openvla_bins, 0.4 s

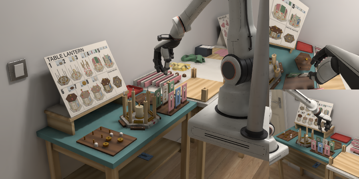R 150 -104 1690, 3 93 35, -45 -30 84, 29, tips 21 41 177, 33 92 178, 9 92 178, -14 57 94, -30 55 84. Base. Camera 720, -3 -93 -35

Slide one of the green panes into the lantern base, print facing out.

140 123 144 127 104 118 56 128 128 128 128 128 128 128 128 128 128 128 128 128 128 128 128 128 128
